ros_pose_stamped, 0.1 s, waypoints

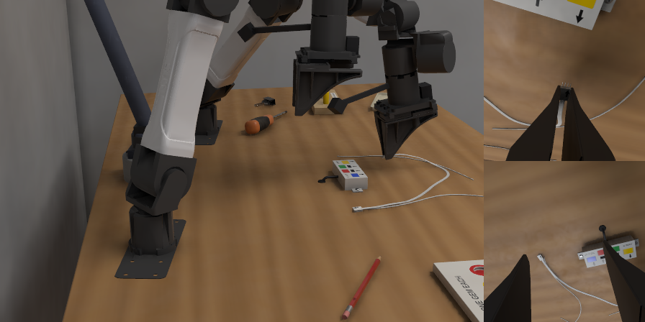R 268 -81 157, -4 -6 -100, -6 100 -5, 75. L 433 47 33, 16 3 -99, -24 97 -1, 9. Camera 266 -1251 446, -7 95 -31, 100 7 -2
right_pose: {position: {x: 0.2683, y: -0.0808, z: 0.1571}, orientation: {x: 0.027, y: -0.999, z: 0.028, w: 0.020}}
right_gripper: {position: 0.0750}
left_pose: {position: {x: 0.4330, y: 0.0475, z: 0.0333}, orientation: {x: -0.121, y: 0.989, z: 0.006, w: 0.081}}
left_gripper: {position: 0.0092}

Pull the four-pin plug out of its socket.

right_pose: {position: {x: 0.2683, y: -0.0809, z: 0.1571}, orientation: {x: 0.027, y: -0.999, z: 0.028, w: 0.020}}
left_pose: {position: {x: 0.4354, y: 0.0451, z: 0.0183}, orientation: {x: -0.111, y: 0.990, z: 0.004, w: 0.082}}
left_gripper: {position: 0.0058}
